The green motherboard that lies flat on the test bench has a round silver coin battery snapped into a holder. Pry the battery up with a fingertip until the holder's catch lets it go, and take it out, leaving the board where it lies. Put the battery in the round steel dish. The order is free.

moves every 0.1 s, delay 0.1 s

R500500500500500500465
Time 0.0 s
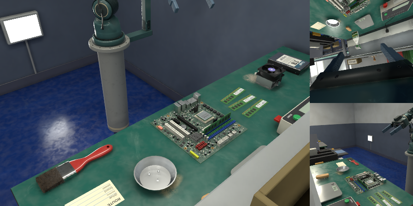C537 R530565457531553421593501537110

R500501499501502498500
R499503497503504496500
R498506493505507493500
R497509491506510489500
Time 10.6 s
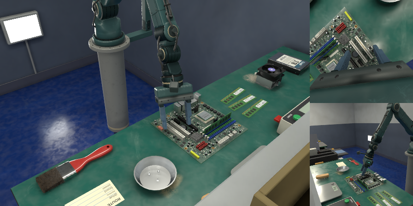C537 R517644412512592462404501472069

R504501496501481501500
R504502496501481501500
R504502496501482501500
R503502497501484501500
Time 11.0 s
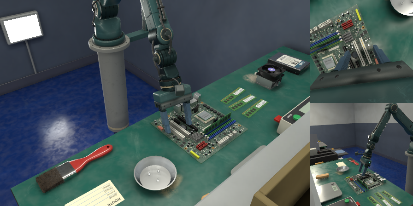C537 R519645410520592468415500448069

R503502498500487501500
R502502499500493500500
hold
R500500500
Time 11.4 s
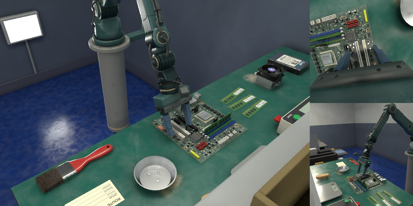C537 R520646410524593471423500436069

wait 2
R499503502
R498505504
R498507504
R499506502
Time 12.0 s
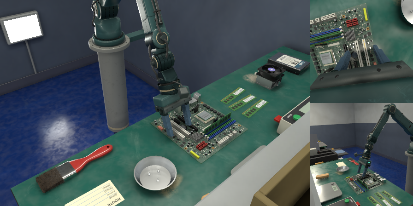C537 R519647410524593471423500436069

hold
R499502500
R499501499
R498501498
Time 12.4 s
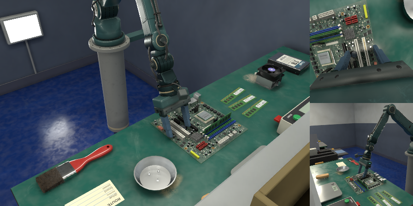C537 R519648411524593471423500436069

hold
R499500499
R499498499
R499497499
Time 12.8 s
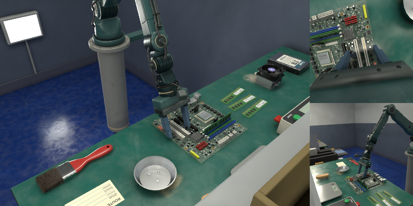C537 R519648410524593471423500436069

R499495499
R499495499
R499497498
R501499496
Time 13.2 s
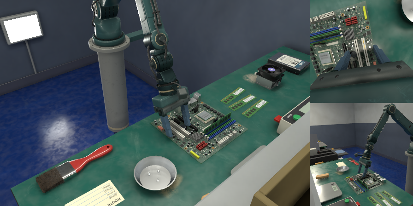C537 R519647410524593471423500436069

R502501496
R502501496
R500503498
R500503499
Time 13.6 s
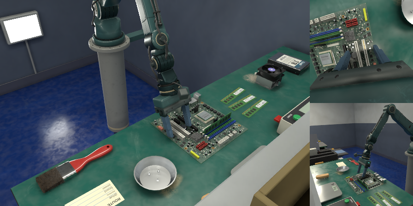C537 R520647409524593472423501436069

R500503500
R500503501
R500502501
hold
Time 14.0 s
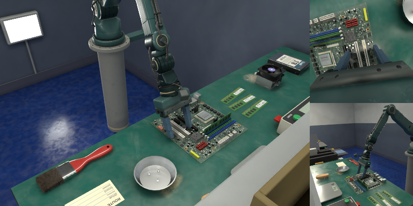C537 R520648409524593471423500436069

hold
R499501502
R498501503
R498501501
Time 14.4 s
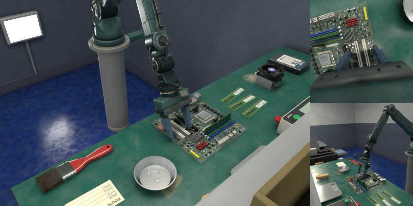C537 R520648410524593471423500436069

R498500499500500501500
R498497499497500504500
R498494499494500508500
R500492499492500510500
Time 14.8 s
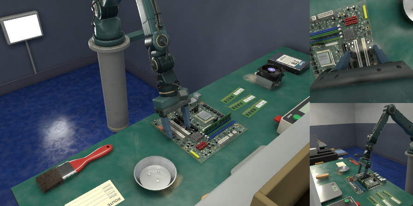C537 R519648410522593470423498436069

R500492499492500509500
R499494499494500507500
R498496499497500504500
R499497499
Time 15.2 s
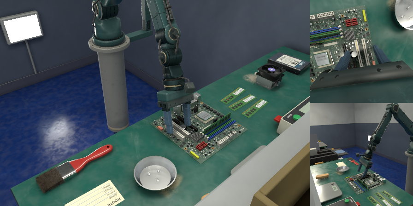C537 R519645410512591461424483437069

R499498499
R499498499
R498499498501500499500
R497500497501500498500
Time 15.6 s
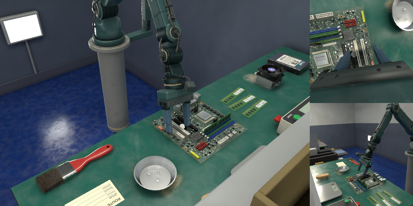C537 R518644410510591460424481437069

R496501497502500497500
R496502497504500496500
R496502497505500494500
R497503497506500493500
